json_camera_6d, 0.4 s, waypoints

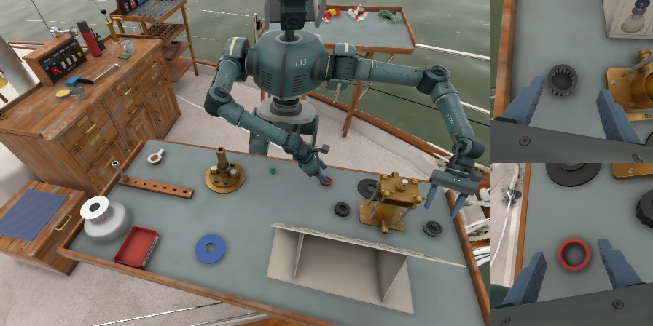R 312 41 984, 70 52 49, -9 74 -66, 63. L 640 152 824, -27 95 19, -88 -32 34, 63. Base. Camera 1724, -5 -66 -75
{"right": {"position": [0.312, 0.041, 0.984], "rotation": [0.709, -0.418, -0.568, -0.092, 0.743, -0.663], "gripper": 0.063}, "left": {"position": [0.640, 0.152, 0.824], "rotation": [-0.386, 0.073, -0.920, -0.883, -0.318, 0.345], "gripper": 0.063}, "base": [0.000, 0.000, 0.000]}

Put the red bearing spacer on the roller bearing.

{"right": {"position": [0.312, 0.041, 0.984], "rotation": [0.709, -0.418, -0.568, -0.092, 0.744, -0.662], "gripper": 0.063}, "left": {"position": [0.640, 0.177, 0.819], "rotation": [-0.359, 0.075, -0.930, -0.901, -0.288, 0.325], "gripper": 0.063}, "base": [0.000, 0.000, 0.000]}
